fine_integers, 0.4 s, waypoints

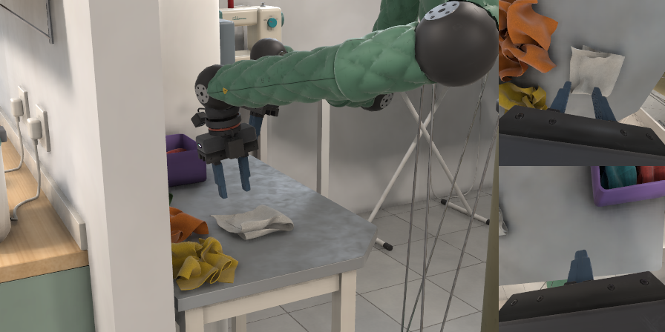R 563 -183 102, 23 6 -97, 26 -97 0, 0. L 687 125 94, -14 -2 -99, -98 -17 14, 40. Base. Camera 1019 1442 560, -25 -92 -30, -96 27 -2
56299,-18277,10181,-30593,-4005,-3751,0,68741,12536,9437,23221,-19508,-1342,4010,0,0,0

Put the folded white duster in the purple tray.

56275,-18270,10164,-30589,-4004,-3756,0,64441,11529,10891,23791,-19983,-494,5010,2,-1,3
